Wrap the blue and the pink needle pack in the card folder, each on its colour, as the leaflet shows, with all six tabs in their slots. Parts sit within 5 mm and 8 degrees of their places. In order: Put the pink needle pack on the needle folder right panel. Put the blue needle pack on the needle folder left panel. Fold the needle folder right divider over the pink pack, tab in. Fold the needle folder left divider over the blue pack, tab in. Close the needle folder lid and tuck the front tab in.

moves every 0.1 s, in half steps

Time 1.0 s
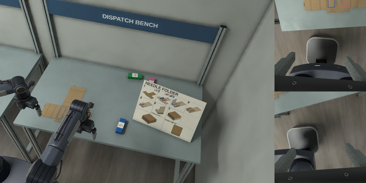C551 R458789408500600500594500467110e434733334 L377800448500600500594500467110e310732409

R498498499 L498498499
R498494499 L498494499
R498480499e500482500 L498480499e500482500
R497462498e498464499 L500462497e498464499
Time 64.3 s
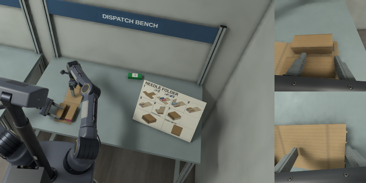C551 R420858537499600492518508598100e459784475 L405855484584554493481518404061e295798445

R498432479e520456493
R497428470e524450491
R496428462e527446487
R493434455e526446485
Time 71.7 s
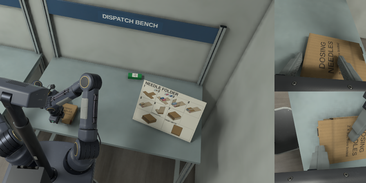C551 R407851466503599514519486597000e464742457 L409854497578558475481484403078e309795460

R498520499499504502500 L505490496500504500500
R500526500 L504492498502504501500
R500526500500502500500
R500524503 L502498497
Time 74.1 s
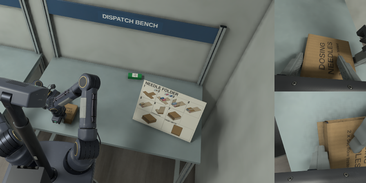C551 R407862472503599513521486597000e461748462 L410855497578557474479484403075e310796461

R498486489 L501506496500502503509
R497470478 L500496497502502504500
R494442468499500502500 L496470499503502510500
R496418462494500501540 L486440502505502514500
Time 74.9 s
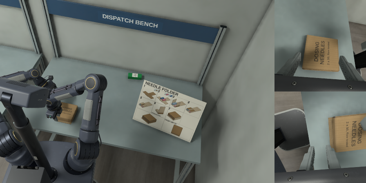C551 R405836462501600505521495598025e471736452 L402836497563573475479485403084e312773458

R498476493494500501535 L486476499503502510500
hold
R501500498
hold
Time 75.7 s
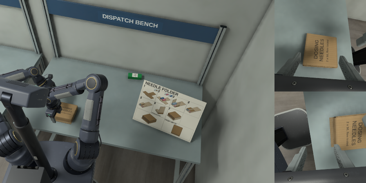C551 R405833461501600503521497598060e472736451 L400833498560576475479485403084e312769457

hold
hold
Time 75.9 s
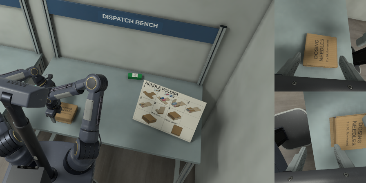C551 R405833461501600503521497598060e472736451 L400833498560576475479485403084e312769457

hold
hold
hold
hold
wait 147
done
